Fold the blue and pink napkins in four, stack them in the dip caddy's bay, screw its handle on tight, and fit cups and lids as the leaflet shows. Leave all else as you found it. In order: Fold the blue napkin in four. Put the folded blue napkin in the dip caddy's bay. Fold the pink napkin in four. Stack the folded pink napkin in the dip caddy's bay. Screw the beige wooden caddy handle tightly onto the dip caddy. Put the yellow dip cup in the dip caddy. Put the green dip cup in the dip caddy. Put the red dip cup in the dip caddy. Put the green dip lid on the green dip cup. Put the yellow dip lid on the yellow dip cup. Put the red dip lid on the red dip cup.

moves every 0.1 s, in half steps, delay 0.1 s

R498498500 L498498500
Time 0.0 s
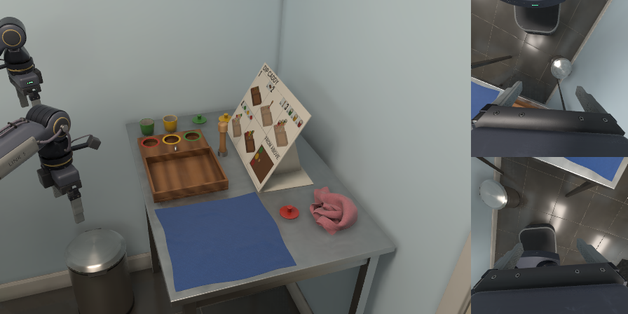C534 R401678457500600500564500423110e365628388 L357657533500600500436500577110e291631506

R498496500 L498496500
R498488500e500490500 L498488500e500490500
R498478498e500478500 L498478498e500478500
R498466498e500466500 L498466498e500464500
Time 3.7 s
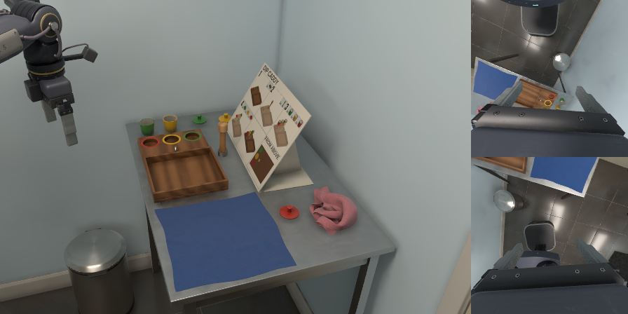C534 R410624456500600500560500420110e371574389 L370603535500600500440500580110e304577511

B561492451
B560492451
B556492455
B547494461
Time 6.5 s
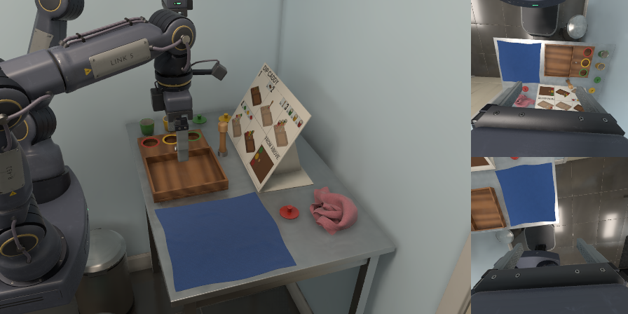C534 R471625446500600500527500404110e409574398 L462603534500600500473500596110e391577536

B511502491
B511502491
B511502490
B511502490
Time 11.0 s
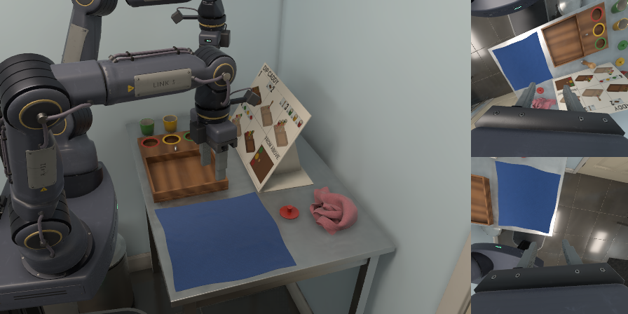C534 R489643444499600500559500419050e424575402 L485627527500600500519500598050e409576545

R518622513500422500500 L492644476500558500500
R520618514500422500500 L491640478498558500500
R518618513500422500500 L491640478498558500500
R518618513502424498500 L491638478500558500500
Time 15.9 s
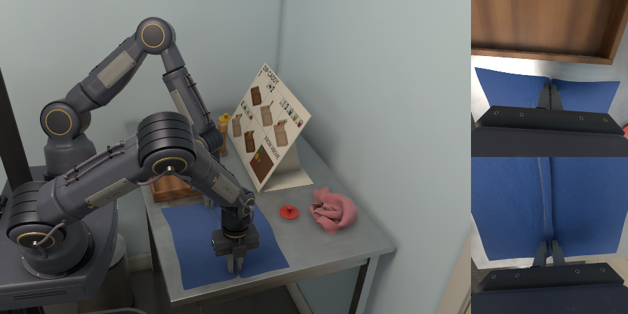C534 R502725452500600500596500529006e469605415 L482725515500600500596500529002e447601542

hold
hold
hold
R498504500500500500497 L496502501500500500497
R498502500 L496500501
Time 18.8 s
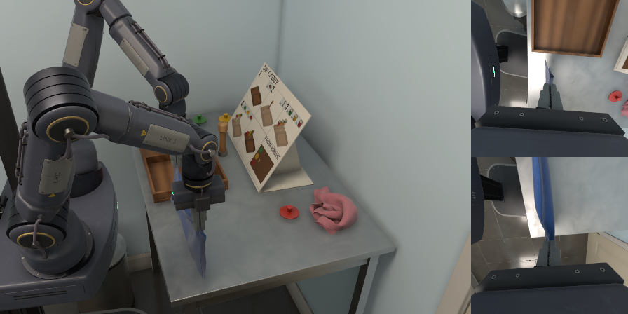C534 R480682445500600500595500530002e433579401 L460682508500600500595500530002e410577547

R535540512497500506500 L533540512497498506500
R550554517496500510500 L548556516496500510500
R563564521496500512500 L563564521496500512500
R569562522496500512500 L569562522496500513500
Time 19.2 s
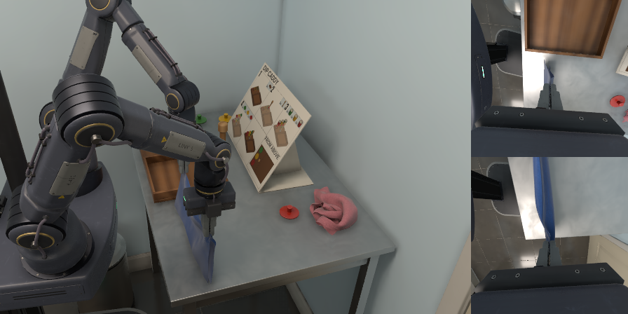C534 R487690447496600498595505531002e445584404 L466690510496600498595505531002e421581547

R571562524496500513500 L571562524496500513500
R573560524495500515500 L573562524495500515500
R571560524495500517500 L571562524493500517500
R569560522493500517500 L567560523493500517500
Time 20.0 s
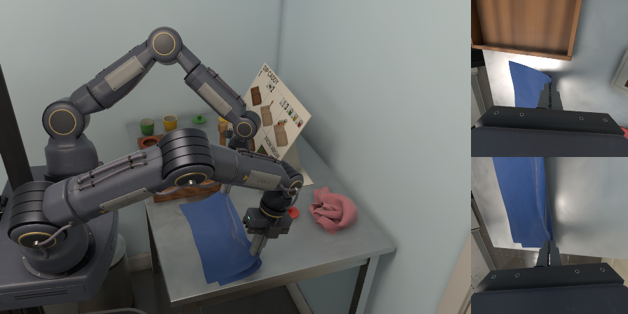C534 R516716456472595490591530529002e477619423 L495716519471595490591530529002e453613548

R527528509496500510500 L527530511496500512500
R519520507497500508500 L517520507499500508500
R510506504 L510506502
R504502501 L504500501
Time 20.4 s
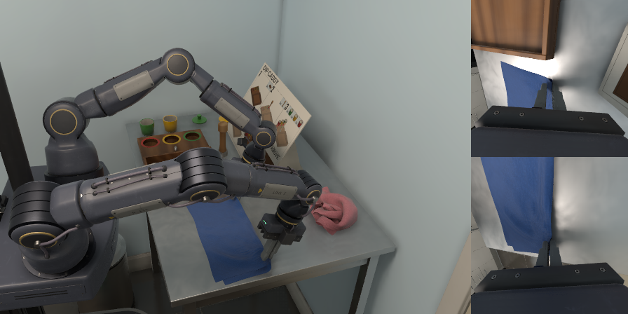C534 R522722459464592488588538528009e482633430 L502723522463592488588539529017e460625547

R506496501 L506496501
R510492504 L510492504
R515482507501500496500 L517482505501500496500
R521472508503500494524 L521472506501500494524
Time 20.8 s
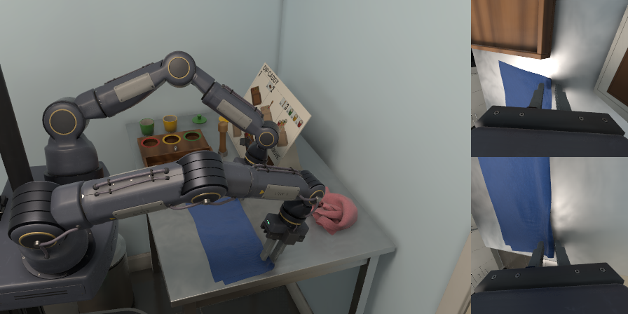C534 R524722459464592488588538528022e482635432 L504722522463592488588539529022e460627546

R517456509504504487500 L524456504502504486500
R504448511505510483500 L520448499503510482500
R474448512502524476500 L518448487504524476500
R445460515500538476500 L515460474502540476500
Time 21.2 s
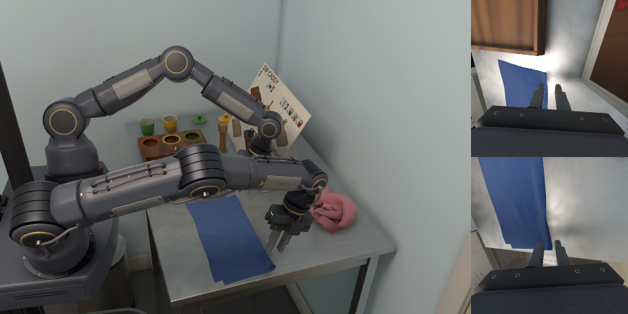C534 R527714461471595491592531526027e481628430 L509715523471595490591531526022e458621546

R416470518498554473500 L515468460500554474500
R401478522500564476500 L514478454498562475500
R393482523500568476500 L513482447498568475500
R395484523498570477500e434418507 L511482447498570477500
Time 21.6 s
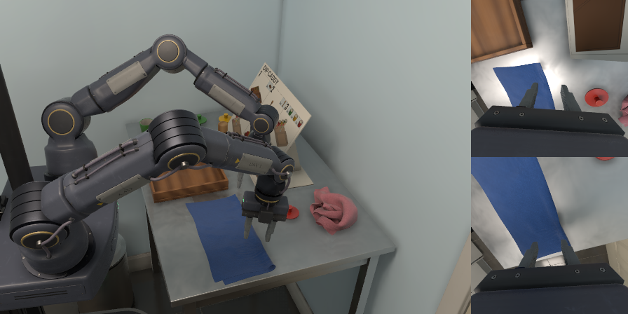C534 R513708465487599498599513493046e470606424 L512708516486599498599514493046e455613543

R408486527497572483500e443438525 L505486446497570481500
R428490532498572489500e453456539 L499490445496572487500
R447496538499574494500e465472549 L490494441497574491500
R459498540500576498500e475484551 L484496440499574496500
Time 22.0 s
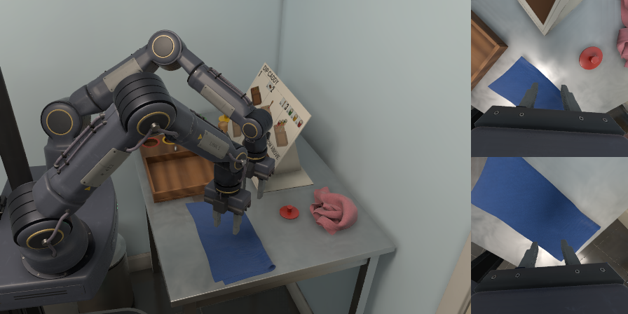C534 R495705470500600500584500446046e457592429 L514705505499600500584501445046e454611541

R467498541500574500500 L481498442500572500500
R471500540500568500500 L481500446500568500500
R477500531500554500500 L485500457500552500500
R483500519502536500500 L491498472500534500500
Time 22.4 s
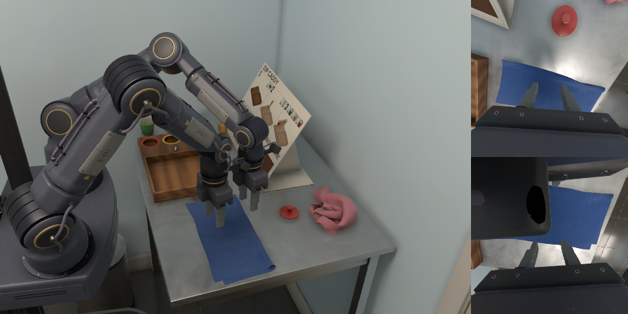C534 R488705479501600500547499411046e452589439 L511705493500600500546500411046e456612538

R492498509502518500500 L494498487500518500500
hold
R498498500
hold
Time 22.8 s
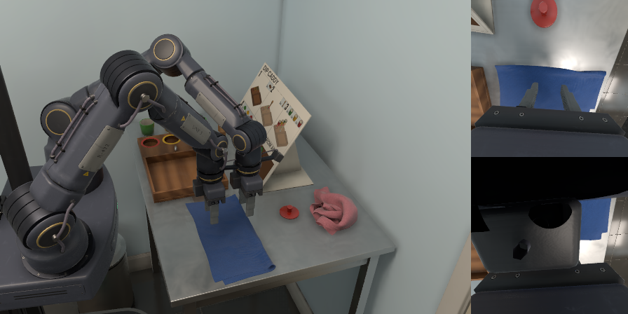C534 R486705481501600500531500405046e450588442 L509705489500600500530500405046e456612536

hold
hold
R502516500 L506516501
R506534499500498500500 L512534502500498500500
R510558500 L518560503
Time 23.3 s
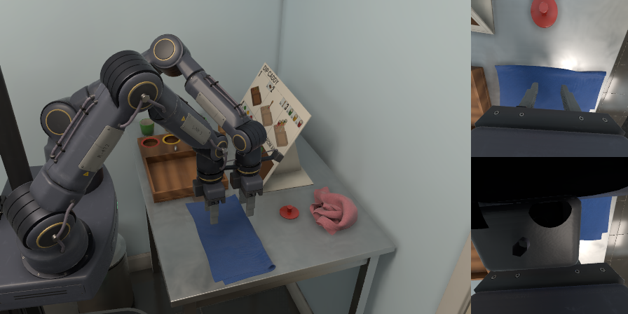C534 R486706482501600500531500405046e451589442 L510706489500600500531500405046e457613536

R512572500500498502500 L520572503500496498500e528554492
R506572499 L513570504
R502560498 L506558501
R498538500 L500538500500500500500
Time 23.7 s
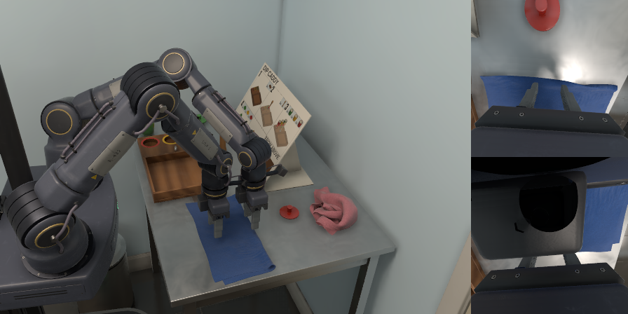C534 R488720481499600500532500405046e458597447 L514720490500600500533500405046e462622535

R498520500 L498520500
R498508500 L500508502
hold
L498504500
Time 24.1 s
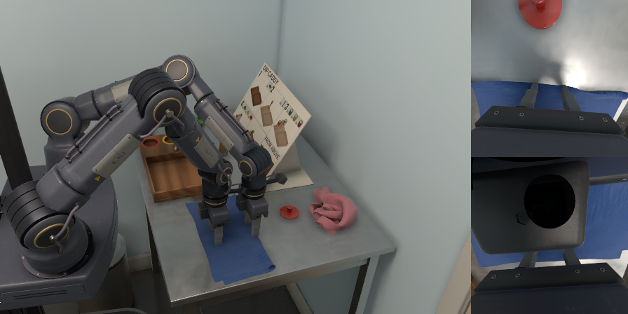C534 R488725482500600500532500405046e460600449 L514725490500600500533500405046e463626534

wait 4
R498506500500500500494 L498504500500500500494
R500506500 L496504499
hold
R498506498500500500494 L496504499500500500504
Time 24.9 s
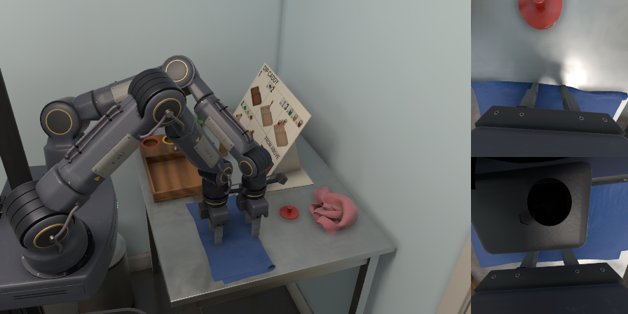C534 R488725482500600500532500405040e461600449 L514725490500600500533500406040e463626534

L498504502500500500504
R496506497498500500494 L496504501500500500504
R498506498 L496504499500500500504
R496506497500500500494 L496504499500500500504
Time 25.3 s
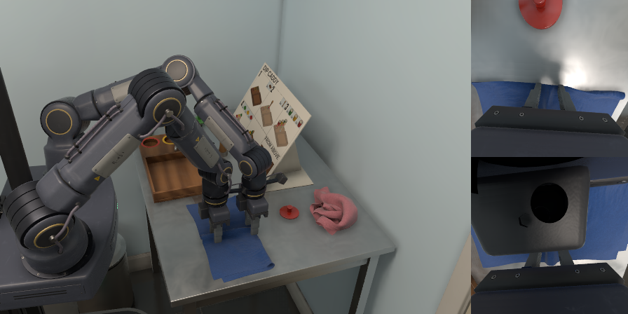C534 R488725482500600500532500405030e460600450 L514725490500600500533500406029e463626534

L498504500500500500504
R496506497500500500494 L498504500500500500504
L498504500500500500504
R496506497498500502494 L498504500500500500504
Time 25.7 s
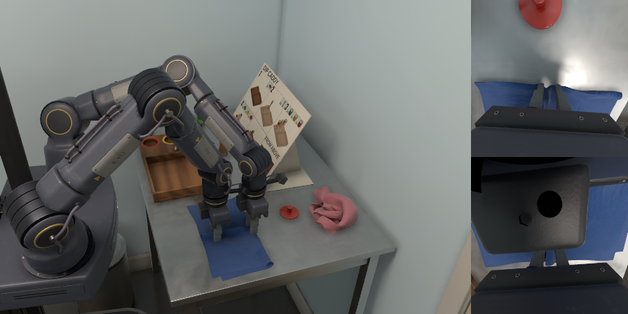C534 R489725482500600500532500405019e460600450 L514725490500600500533500406017e463626534

L498504502500500500504
R496506497500500500495 L496504501500500500504
L496504499500500500504
R494506497500500500497 L496504499500500500504
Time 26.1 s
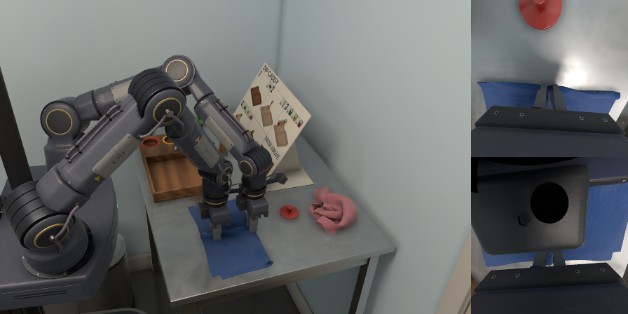C534 R489725482500600500532500405011e460600450 L514725490500600500533500406008e463626534

L498504500500500500504
R496506499498500502497
L496504501500500500504
R494506499500500500497
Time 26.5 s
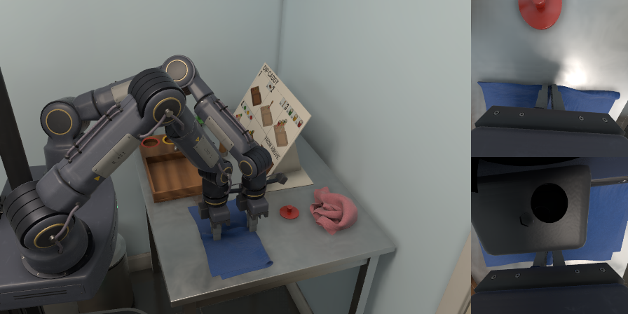C534 R489725482500600500532500405010e460600450 L514725490500600500533500406004e463626534

R494506497500500500497 L498504502500500500504
R496506497500500500497
R496506497500500502495 L498504500502500500490
hold
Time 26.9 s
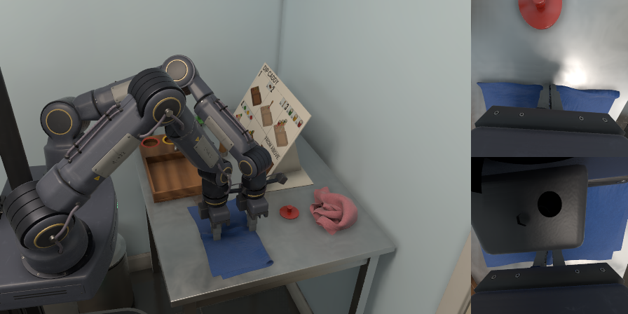C534 R489725482501600500532500405009e460600450 L514725490500600500533500406002e463626534

R494502499500500502495 L498502502
R496494499 L496492501
R496482499 L496480501
R498460500 L496460499
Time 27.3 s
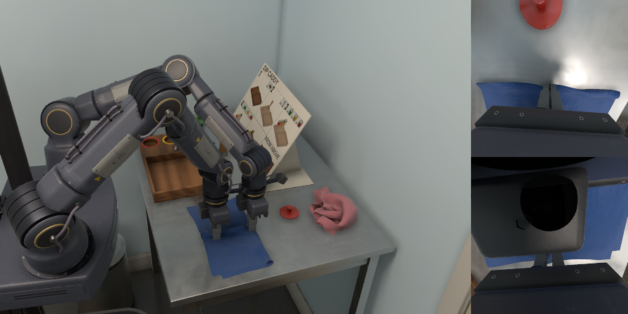C534 R488724482499600500532500405008e460600449 L514724490500600500533500406002e463625534

R500442500 L494444497
R500434500 L494434497
R500436502 L494436497
R500450502 L496448499
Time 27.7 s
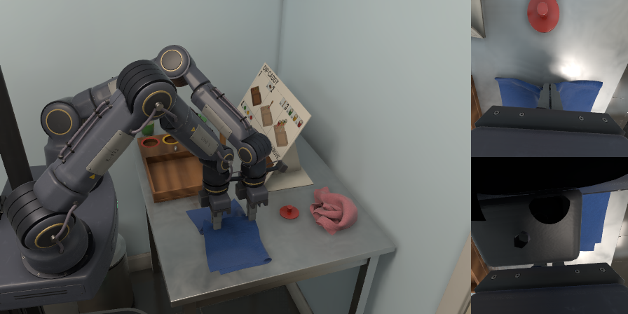C534 R489713482500600500532500405008e456594445 L513713490500600500533500406002e460619535

R500466500 L498464500
R498482498 L498482500
R498492500
hold
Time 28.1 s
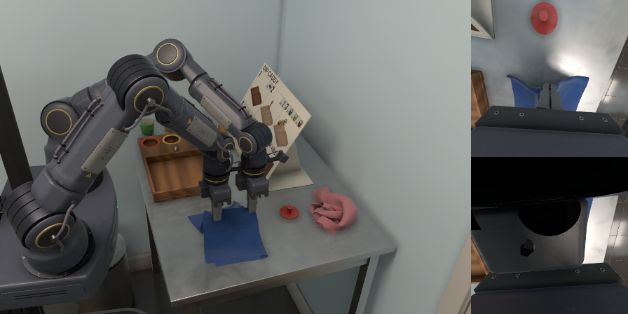C534 R489706482500600500532500405008e453590442 L513706490500600501533500406002e458615535

hold
hold
hold
hold
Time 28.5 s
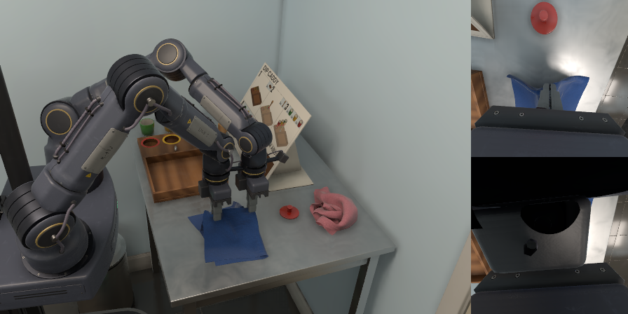C534 R489706482499600500532500405008e453590442 L513706490500600500533500406002e458615535

hold
R496490501500500498504 L496490501498500500504
R493478503 L493478503
R491462505498498500500 L489460506
R487450508 L484448510
R480438513500492500504 L474436520500494500500
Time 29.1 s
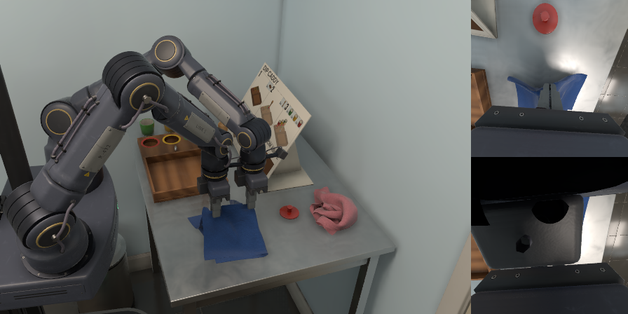C534 R488703482500600500532500405009e451588441 L512703490500600500533499406002e457613537

R471432517500486500500 L465432529500488500500
R462430522500480500500 L453430537500480500500
R455430525500474500500 L442430545500472502500
R446438530500464500500 L428438555500464502500
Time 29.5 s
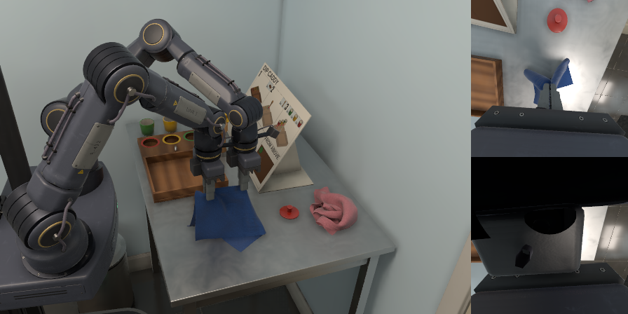C534 R483689486500600500541500409010e444582437 L506689496501600499540499408002e448602542

R442450533500458502500 L420450564502458502500
R439464536499454504500 L416464567501454504500
R439474536499452506500 L411472568501452506500
R436480540501452506500 L407480570501452508500
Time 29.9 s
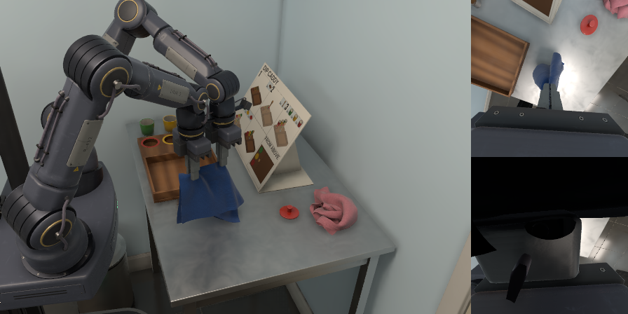C534 R471679492499600499565500424010e438579435 L490679508500600500564500424002e432590551

R436486542501452508500 L405486569500450510500
R434492546500450510500 L401492569500450512500
R435498546500450512500 L399496568500450514500
R437500548502450514500 L398498566502450514500
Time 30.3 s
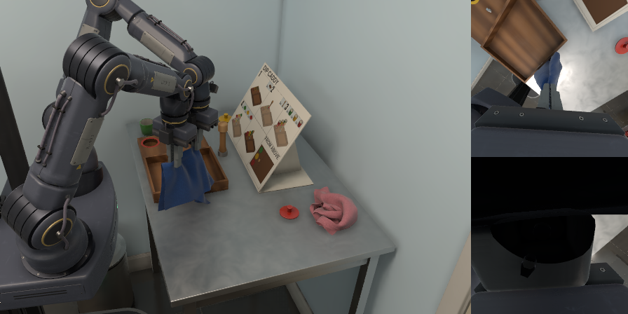C534 R458676501494600498587504451010e438579438 L471676522494600498587504450002e413581556

R439500549502450514500 L398500564502450514500
R439500551504452515500 L399500560504452515500
R439500551504454515500 L401500558504454515500
R443500547504458513500 L408500553504456515500
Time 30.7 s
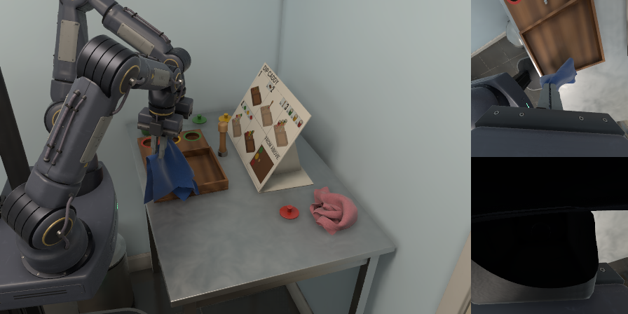C534 R446676512485599495598514485009e441583445 L450676536485599495598514484002e394577556

R448502546504460513500 L412502550504460515500
R450504542504466513500 L419504545506466513500
R453506541504472511500 L427506538504472511500
R458506533505478509500 L440504530505478509500
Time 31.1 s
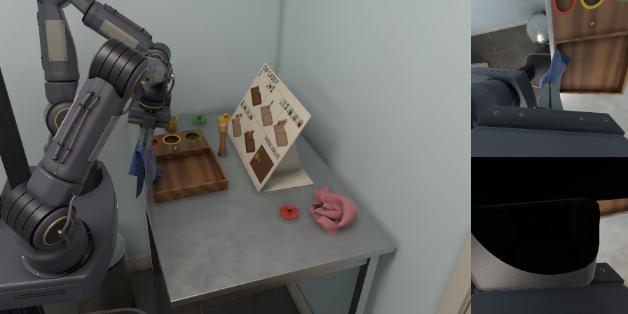C534 R435676521478597492596523513009e443588454 L432676547478597492596523513002e381574552

R465506527503482507500 L451504526503484509500
R474506520503488505500 L462504520503488507500
R479504517501492504500 L469504515501490504500
R484502511501494504500 L478502509502494502500
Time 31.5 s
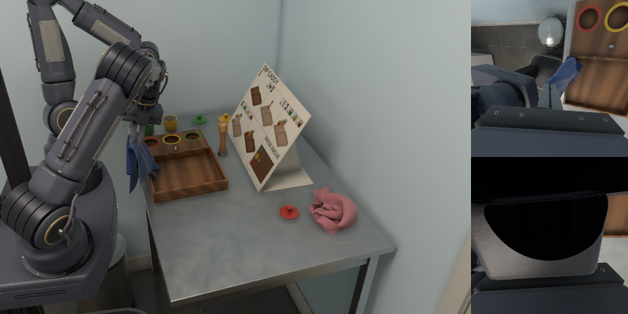C534 R428678528474596491592528526009e444591461 L421678553473596491593528525002e375574549

R489500506 L487500506502496502500
R494500501 L494500501
L496500499
hold
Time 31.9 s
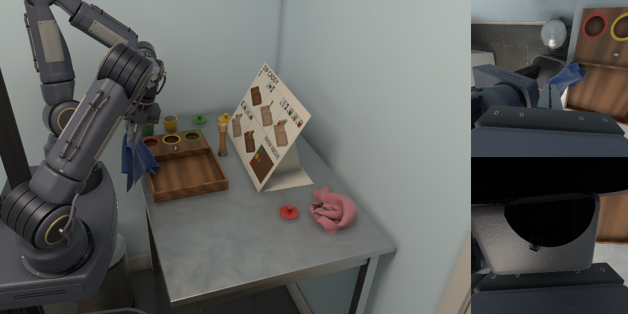C534 R425678530472596491591529529009e444593463 L418678554472596491591530529002e374574548

hold
hold
hold
L499498496
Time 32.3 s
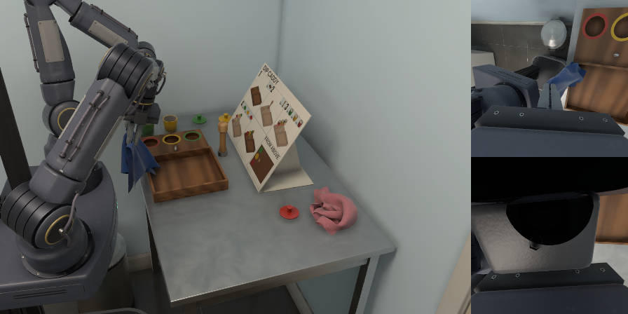C534 R425678530472596491591529529009e444593463 L418678554472596491591530529002e374574548

R499500496
hold
hold
hold
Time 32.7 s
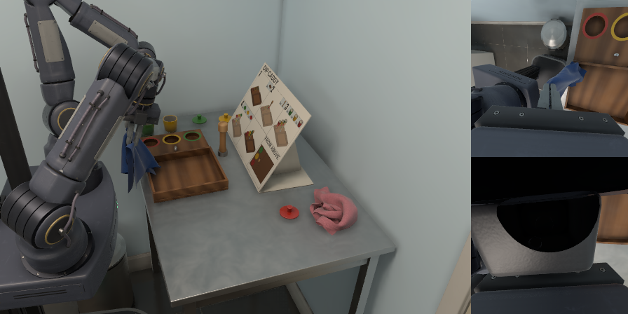C534 R425678530472596491591529529009e444593463 L418678554472596491591530529002e374574548

hold
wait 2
R498500498500498500490 L498500498500500500490
R500510498 L501510496
R506522499 L505524497
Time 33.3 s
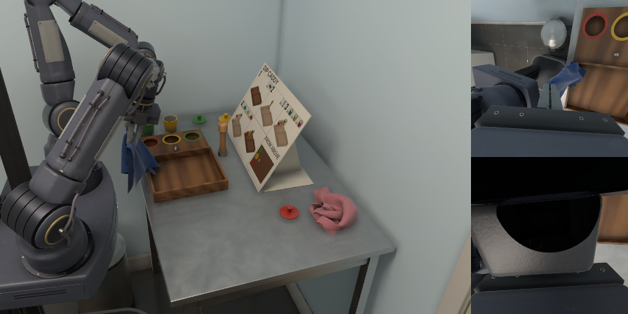C534 R425679530472596490591529530009e444593463 L418679554472596491591530529002e374574548

R523532506502500498500 L520534503502500498500
R542534513503500496500 L539536509
R568528520503500496500 L566526517503500494500
R583518524503500494500 L583516524503500492500
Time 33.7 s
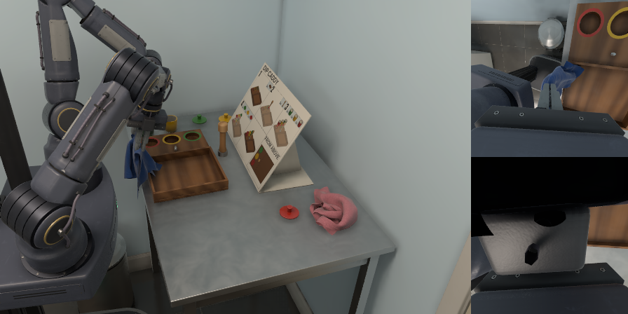C534 R432685532473596491591528530006e446596465 L424685555472596491591529529002e382575553

R591518527505502493500 L589516525505500493500
R589524527509502493500 L591526525507500493500
R585540524513500496500 L585540524513500496500
R578552521516500501500 L577552523516498501500
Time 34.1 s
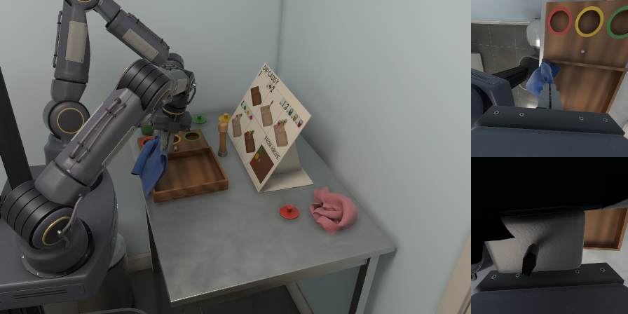C534 R450690538477597496592523531006e451603468 L443690561477597495592524530002e397579560

R570564520517500507500 L570564520519498507500e603554527
R564568519518498513500 L563570521518498513500e612564521
R560574516520498515500 L559572520520500515500
R557572514520500515500 L556570519520500514500
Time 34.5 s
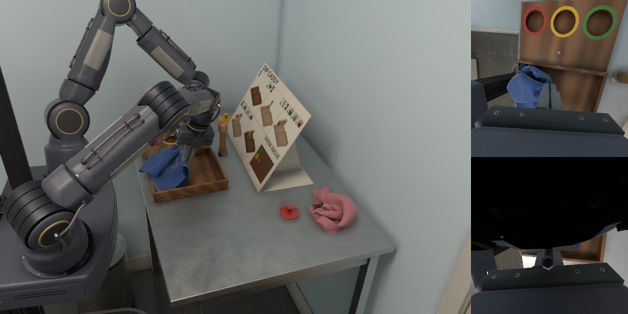C534 R465703542470595507590526535006e461616469 L457704566470595507590526534002e418589566

R551568511518500511500 L550568517517500509500
R545558510513500506514 L542558515513498506518
R533542508508500501500 L533542512
R521524506504500501500 L521524506504500499500
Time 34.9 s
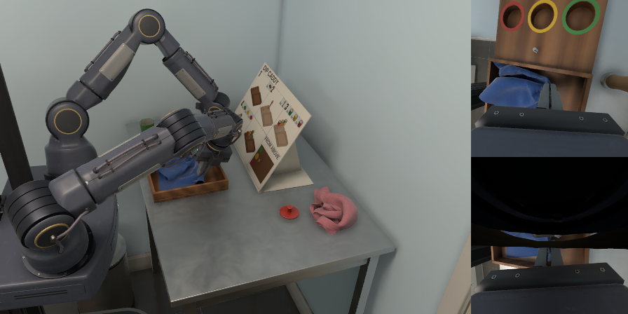C534 R476717545463591517588529538006e468631468 L467717570463591517588529537003e437603565

R512510502 L510510504
R504502499 L504502501
R504496501 L506496501
R508492501 L510492502
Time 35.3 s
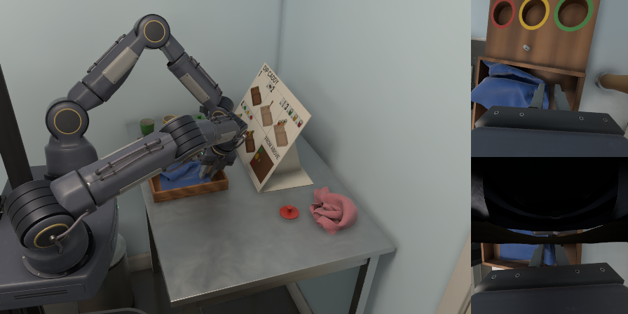C534 R478719546463591518588528538020e469636469 L470720571464591518588528537020e440606564

R516484503500500498500 L516484501
R520476499501500496500 L520476499503502496500
R523460496501502492500 L521460497501502492500
R518444487502504488500 L517444495500504488500
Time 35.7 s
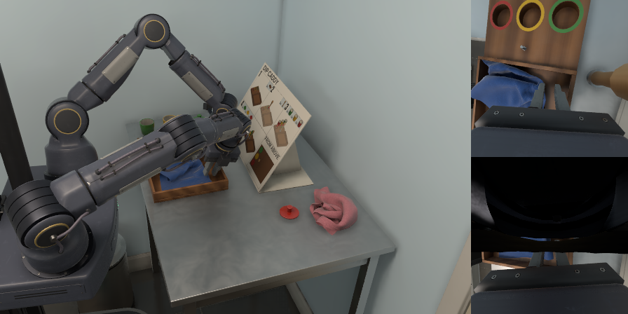C534 R482716546465592518589527538020e469636470 L474716572465592519589526537020e440606564

R510432479497504483500 L505432495497504483500
R498432473491504480500 L492430497491504480500
R492444476489504482500 L484444501489502484500
R491460482490502488500 L483462503490502488500
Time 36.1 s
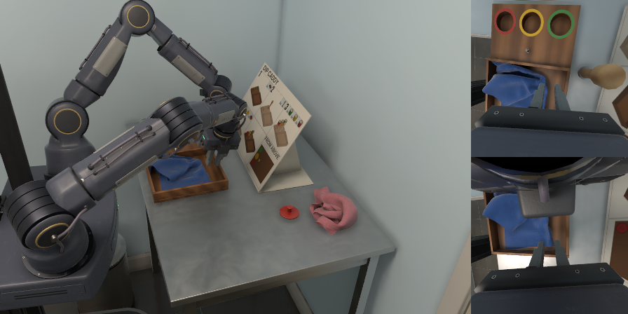C534 R484703543477596516592517535020e467623466 L474703571477596515593517534020e430596564

R496480489 L489480502
R497492493498500498500
L498498498500500500500
hold
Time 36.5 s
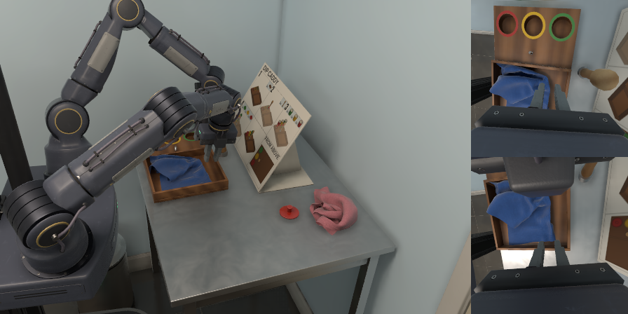C534 R483700541481597513593514533020e464617466 L473700572480597512593515533020e424592565

hold
hold
R479506490496500497516
R456514483495500493500
R429520474492502488500
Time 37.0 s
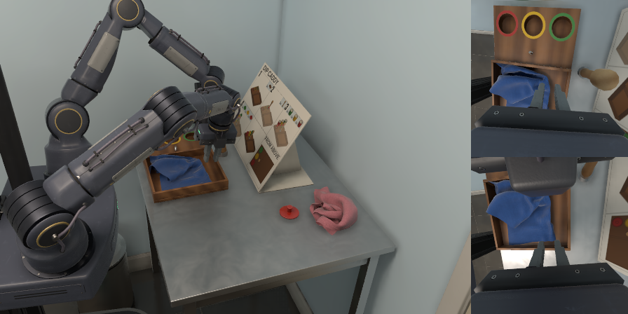C534 R482700540481597512593514533020e464616465 L473700572480597512593515533020e424592565

R412526467490502484500
R405530464489502484500
R403532463489500484500
R416538468490500486500
